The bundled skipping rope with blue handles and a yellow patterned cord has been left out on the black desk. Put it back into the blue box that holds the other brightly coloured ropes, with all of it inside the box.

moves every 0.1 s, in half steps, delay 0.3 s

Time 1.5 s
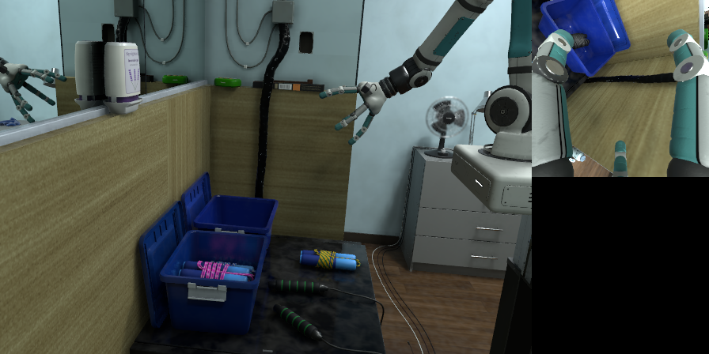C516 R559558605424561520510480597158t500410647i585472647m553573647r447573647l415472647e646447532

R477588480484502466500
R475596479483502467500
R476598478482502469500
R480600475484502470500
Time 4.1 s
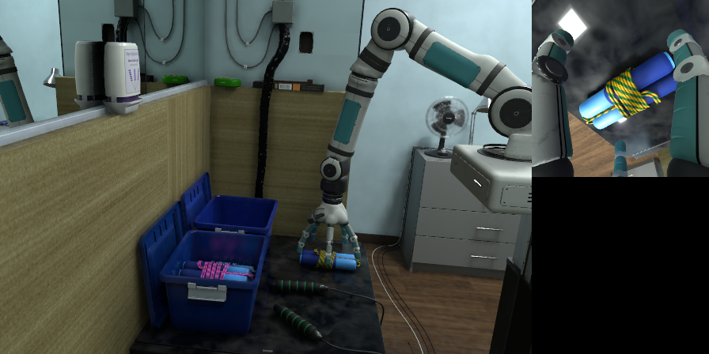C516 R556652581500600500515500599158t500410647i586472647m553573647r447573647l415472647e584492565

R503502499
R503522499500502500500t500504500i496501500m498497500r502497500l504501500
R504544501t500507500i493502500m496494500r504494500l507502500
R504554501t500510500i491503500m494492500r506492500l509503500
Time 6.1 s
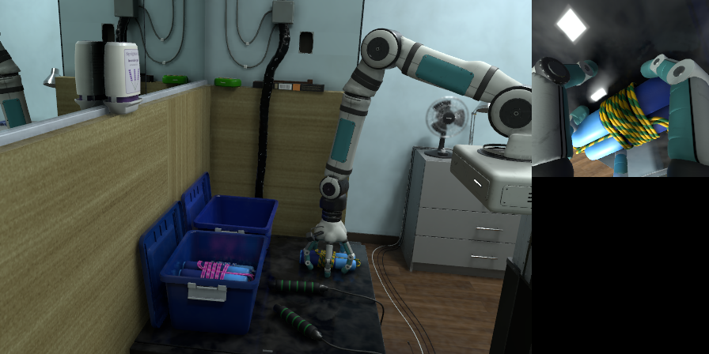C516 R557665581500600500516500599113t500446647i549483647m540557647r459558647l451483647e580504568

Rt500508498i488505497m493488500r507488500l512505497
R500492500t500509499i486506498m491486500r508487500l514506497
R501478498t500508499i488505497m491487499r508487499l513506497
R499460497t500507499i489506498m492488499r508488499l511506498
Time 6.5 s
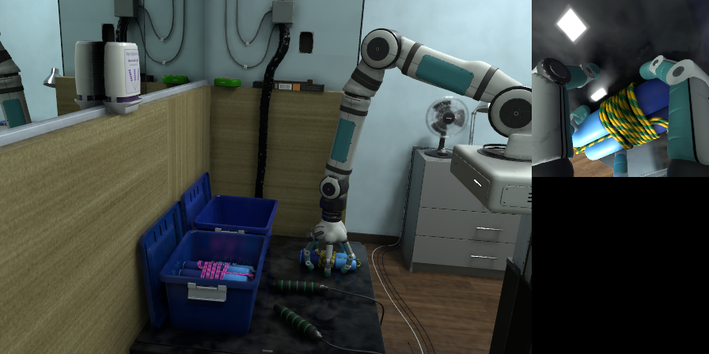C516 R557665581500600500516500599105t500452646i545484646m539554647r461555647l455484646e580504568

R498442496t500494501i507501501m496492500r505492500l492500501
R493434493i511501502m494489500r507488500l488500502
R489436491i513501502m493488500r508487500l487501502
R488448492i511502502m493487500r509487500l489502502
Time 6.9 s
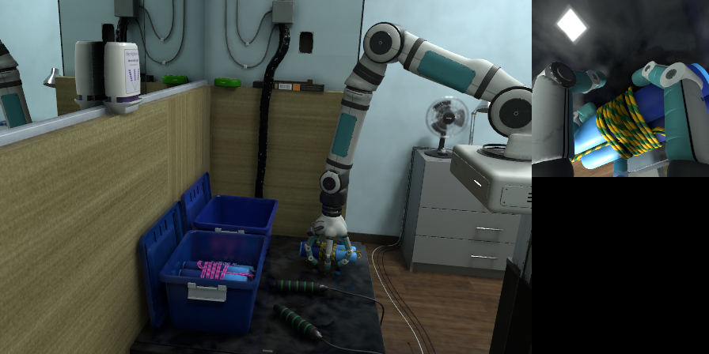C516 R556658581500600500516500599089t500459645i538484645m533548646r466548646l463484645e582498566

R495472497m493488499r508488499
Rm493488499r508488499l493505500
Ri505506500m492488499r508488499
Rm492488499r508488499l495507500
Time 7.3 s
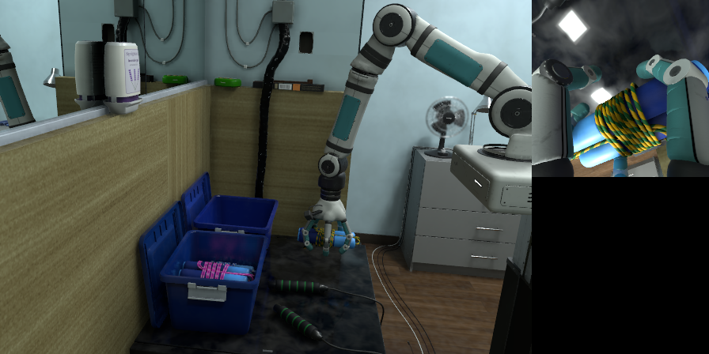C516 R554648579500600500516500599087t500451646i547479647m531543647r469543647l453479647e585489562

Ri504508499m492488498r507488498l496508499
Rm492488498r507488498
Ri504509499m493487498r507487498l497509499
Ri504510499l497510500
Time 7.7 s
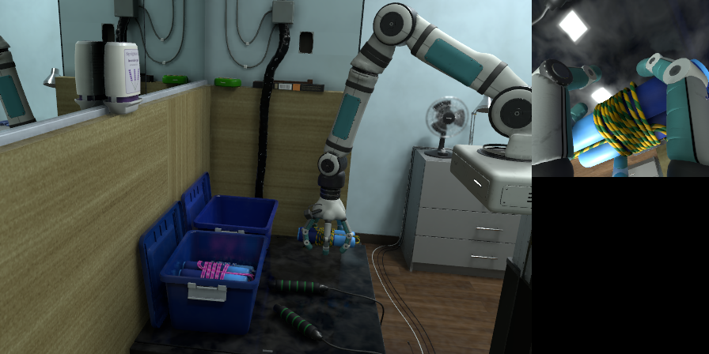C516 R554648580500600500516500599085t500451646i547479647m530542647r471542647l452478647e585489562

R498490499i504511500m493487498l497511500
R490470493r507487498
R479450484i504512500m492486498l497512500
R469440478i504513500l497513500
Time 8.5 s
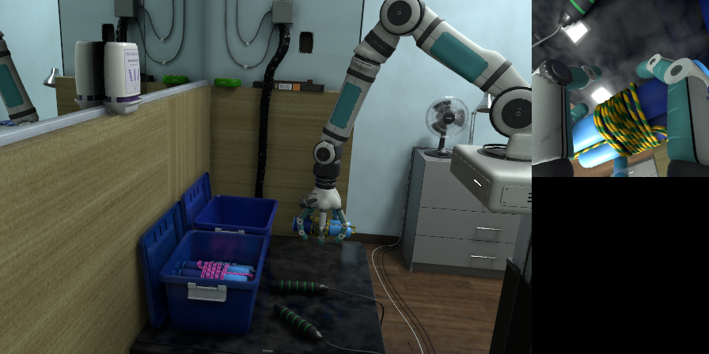C516 R547636575500600500516500599084t500451646i546480646m529542646r471541646l453479646e588481555

R421448449492498502500i504516499r506485498l497517500
R415456447489498502500i504517498m493483498l498517499
R413462446486498503500m493482498r505484497l498518499
R413470446486498503500i505518499r505483498l499519499
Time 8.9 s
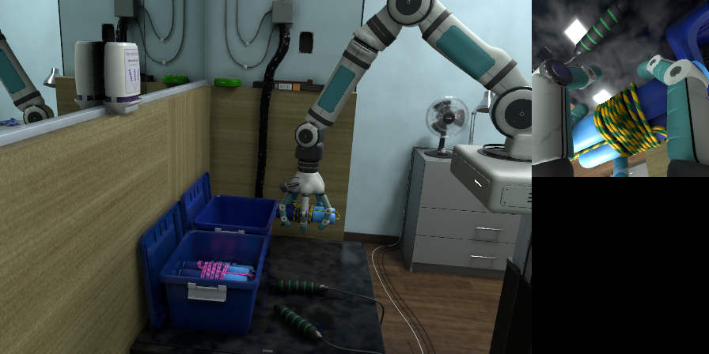C516 R531623565500600496515504599084t500451646i546481647m529542646r472542646l452480647e587478547

R413478446484498502500i505518499m494481498l499520499
R411484447483498504500m494480497r504482497l499521498
R409492445482498502500i505519498m494479497
R410500444482496502500r503481497l500522497
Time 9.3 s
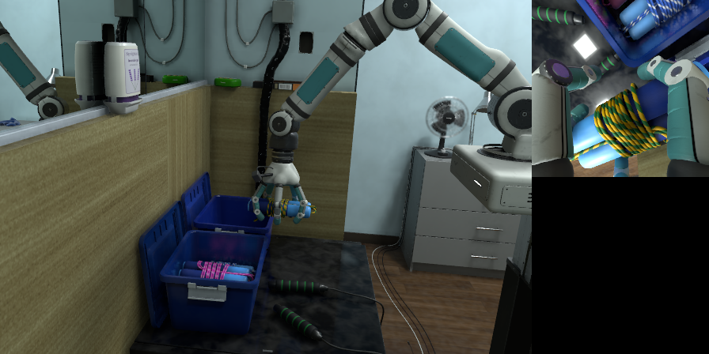C516 R511617553499599486513514598085t500451646i546482647m529543647r473542646l452481647e582482543

R413510446481496504500m494478496r503480497
R418524449482498505500i505520498m494477496r502480497l499523497
R429540459486498503500
R452558471i505521498m494476496r502479497l499524497
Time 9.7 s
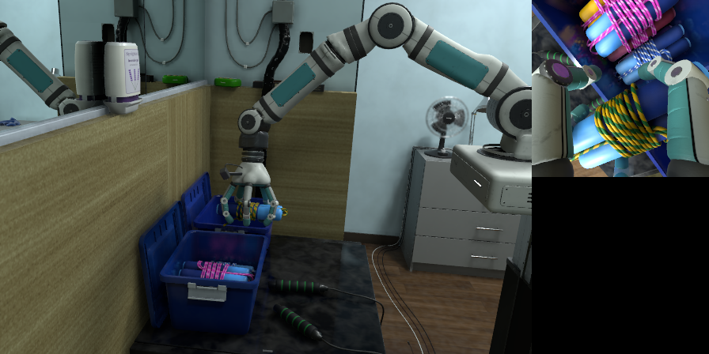C516 R491617541498596473510527596085t500451646i546483646m529543647r473542646l453482646e573495541

R475568484r501478497
R492566495m494475496l500525497
R499556502t500496501i509521498m496477497r499480498l496524498
R502546504499502502500t500493500i513520498m499480498r496483498l492523498
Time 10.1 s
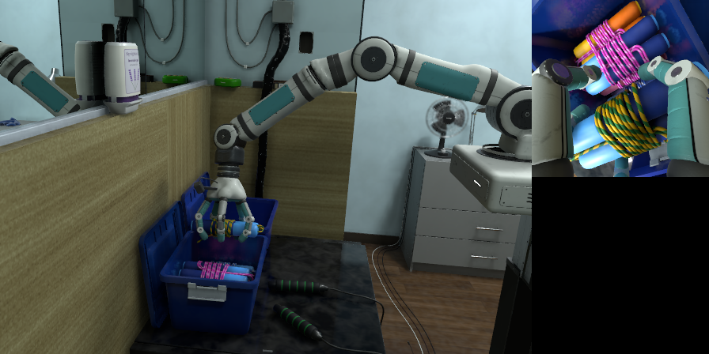C516 R479628533498594467509533594084t500451646i546483647m529543646r473542646l453482646e566514539

R503536502t500490500i518518498m502483499r492487499l487522498
R503524502i520518497m503484499r491487499l486522497
R503514502i521517497m504484499r490487499l485521497
Ri518516496m505484499r491487499l487519497
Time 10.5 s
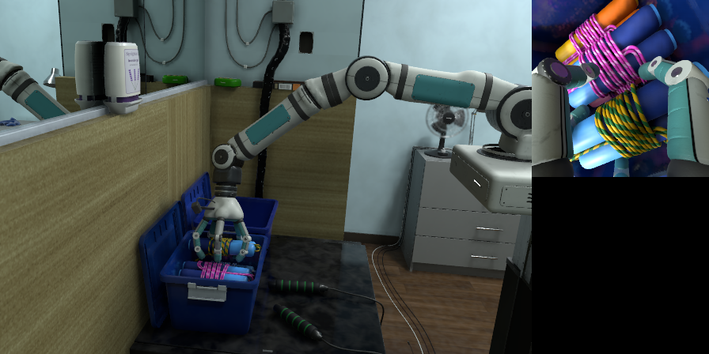C516 R479639533497594467510534594091t500445647i548483647m529544647r471544646l451483647e564522540

Rm505484499r491486499l487517497
Rm506484499r491486499
Ri512514497m506484499l489516497
Ri511514497m507484499r492486499l490515497
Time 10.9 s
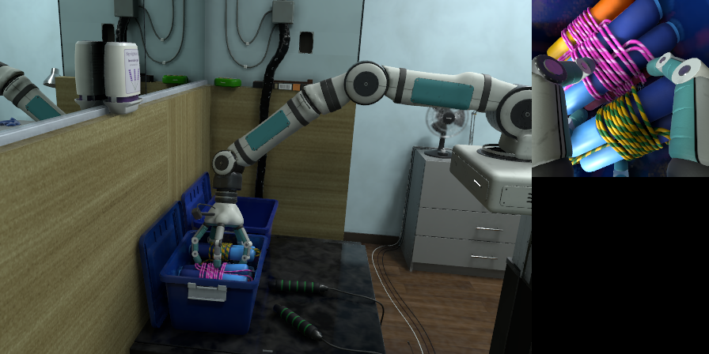C516 R479641533497594467510534594099t500441646i559484646m531547647r467547646l444486647e564524540

Ri510513498m508484499
Rm509485499l490514497
R503496502i508513498
Ri507512498m509486499r493487499l491513497
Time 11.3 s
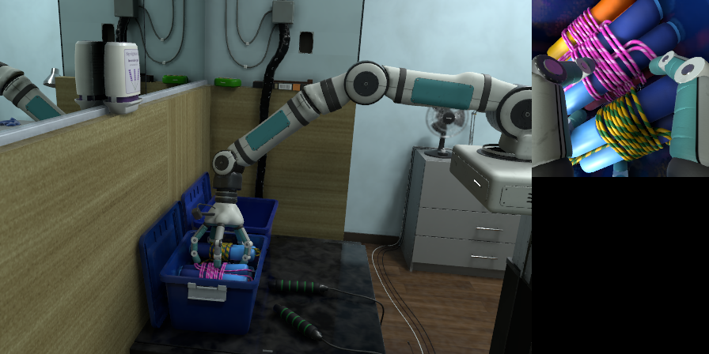C516 R479642533497594467510533594100t500441646i560484646m532547647r465547646l442485647e564524540

Ri506512498l491512498
Rr494487500
Ri504511499m507487499r495488500
Ri503511499l495512499
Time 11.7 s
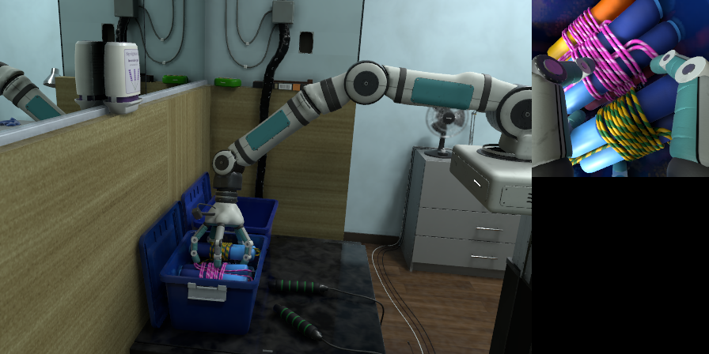C516 R479641533497594467510533594102t500441646i561484646m535546646r463547646l440485646e564524540

Ri501511499m505488499l496511499
Rt500496500i504509500m507491500r495491500l494510499
R502500501503500499500t500494500i506508500m509494500r494493500l492509499
R502500501504500501500t500497500i504508500m507493500r496492500l494509499
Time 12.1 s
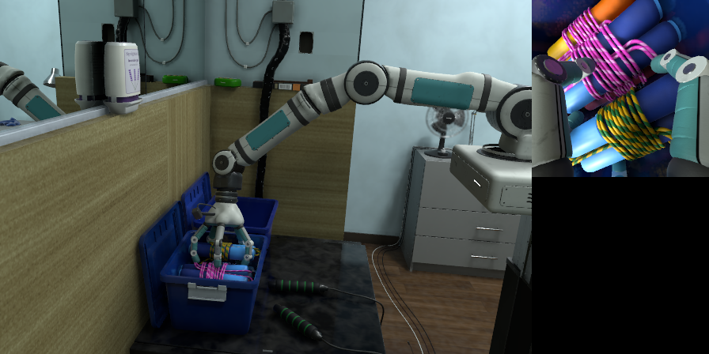C516 R479641533497594467510533594103t500441646i562483646m536546646r462548647l439485646e564524540

Rt500496500i506506499m509496500r494495500l491507499
Rt500494500i510504499m509499499r492498500l488505498
Rt500490500i515502499m512504500r490503500l484503498
Rt500490500i517501498m512506499r489505500l482502497
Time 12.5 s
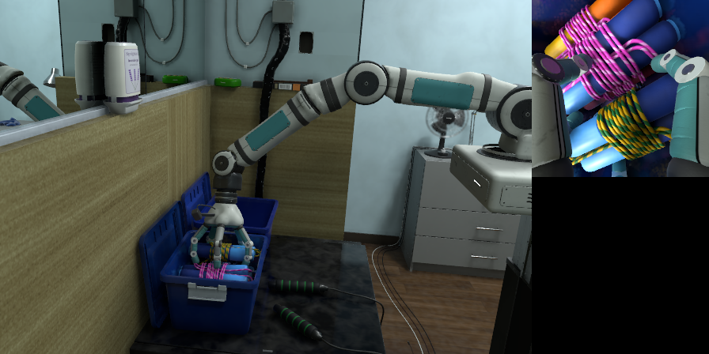C516 R479642534497595469510532594111t500436647i562483647m540549647r461549647l437485647e564523539

Ri515501498m511506499r491505500l486500498
Ri510501498m506504499r493503499l491499498
Ri506501499m503503499r496501499l496499500
Ri502500499m499502499r499501499l500498500
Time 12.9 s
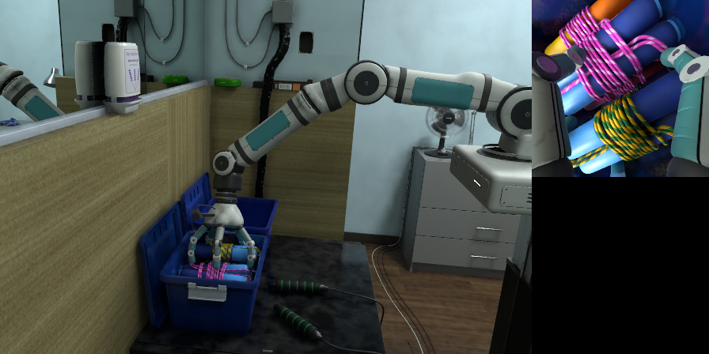C516 R479642533497595469510532594136t500425647i577483646m552556647r450557647l420485645e564524539

Ri499499500m498502500r501501500l503498501
R502494504t500496500i501497500m499505500r500504500l501497501
R502486504506500499500t500495500i501496501m499506500r500506500l500497501
R503474502513500499500i499494501m499506500r501505500l502494501
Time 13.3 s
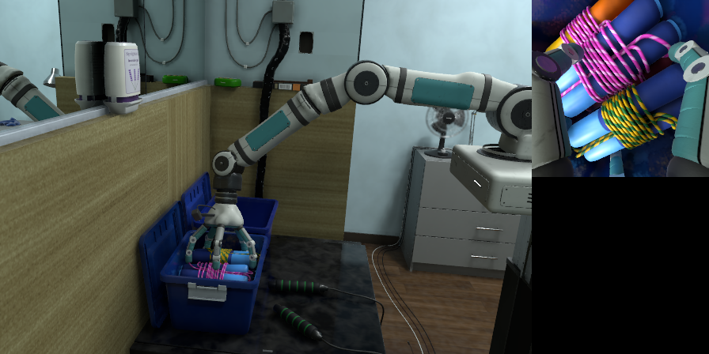C516 R479642533497595469509532594141t500424647i581482645m554559646r447559646l418482645e564524539

R504460501517500499500i496495501m498505500r504506500l505495501
R503448499517500499500i495497501m495503500r505502500
R503436499516500498500m495500500
R503426499515500503500t500496500i501499500m499502500r500502500l498499500
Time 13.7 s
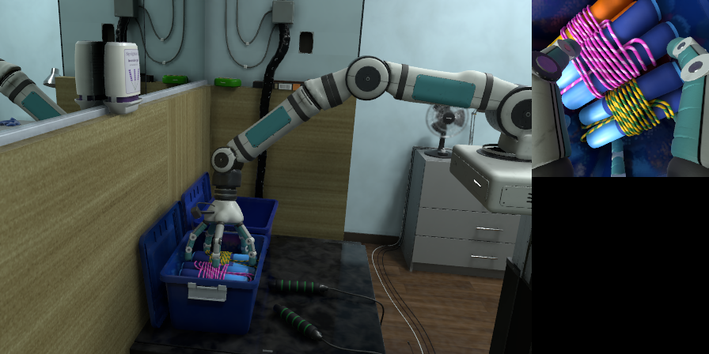C516 R479637534498597476510524597149t500419646i581476646m552566646r448565646l420476646e564518537

R507418500513502513500t500493500i506498500m503505500r497505500l494498500
R514414500509504523500t500492500i507497500m505506500r495506500l492497500
R522414500509504530500
R527418499510504533500
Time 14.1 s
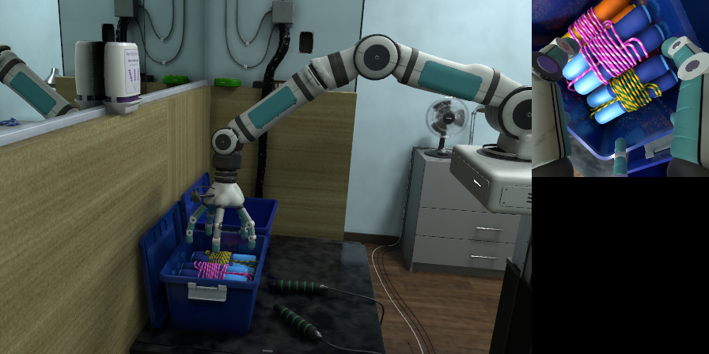C516 R479622534494599487510514599154t500415646i580474646m550569646r450569646l420474646e568503533

R534424499510506533500
R538432501510506533500
R538442501509504530500
R534454499508504524500
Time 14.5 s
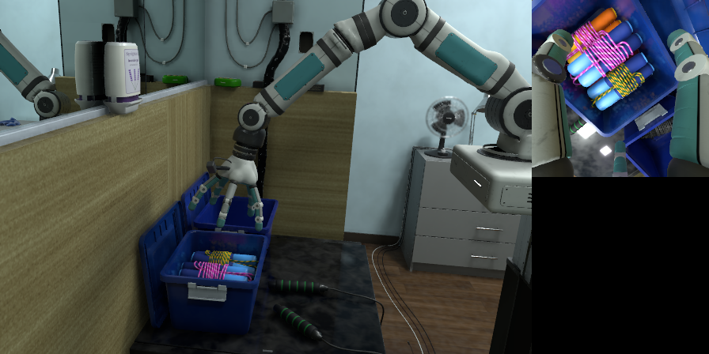C516 R484605533470595495511509599158t500410646i585472646m553573646r447573646l414472646e581480530

R529464500505502518500
R522474500504502512500
R512488500503502507500
hold
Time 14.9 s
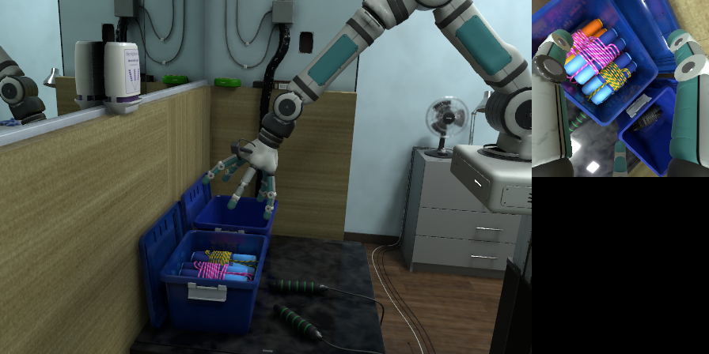C516 R490594533453588501512505599158t500410646i585472646m553573646r447573646l414472646e593468528

hold
hold
hold
hold
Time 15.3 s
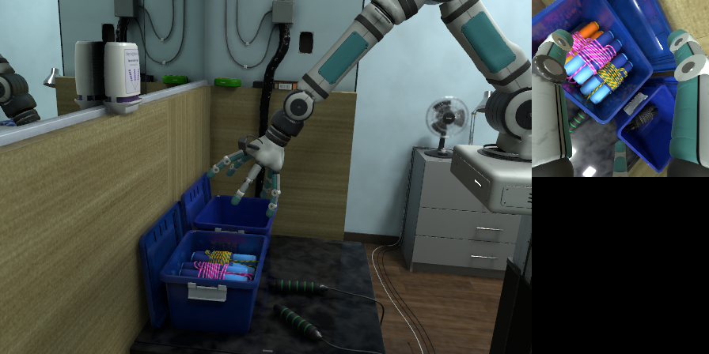C516 R491593533450587503513504599158t500410646i585472646m553573646r447573646l414472646e595466527

R504498505
hold
R502498504
hold
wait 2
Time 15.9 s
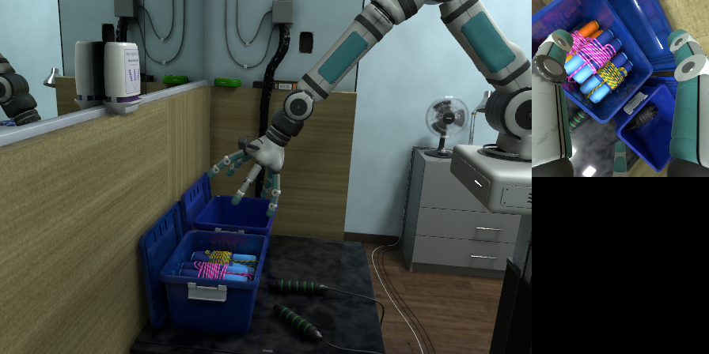C516 R492593533450587503513504599158t500410646i585472646m553573646r447573646l414472646e595466527

hold
hold
hold
hold
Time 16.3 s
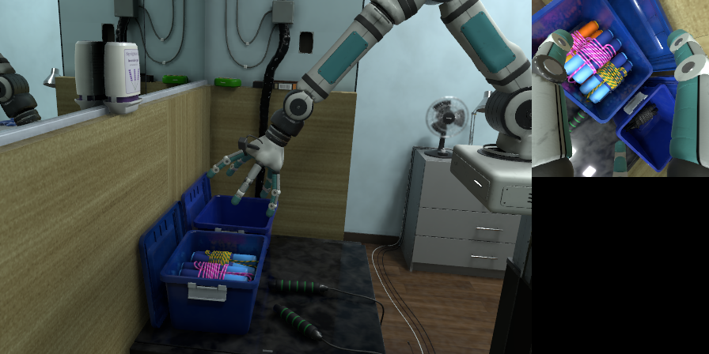C516 R492593533450587503513504599158t500410646i585472646m553573646r447573646l414472646e595466527

hold
hold
hold
hold
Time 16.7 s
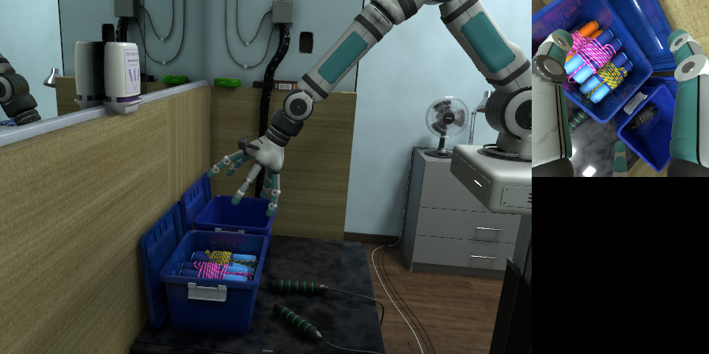C516 R492593533450587503513504599158t500410646i585472646m553573646r447573646l414472646e595466527

done
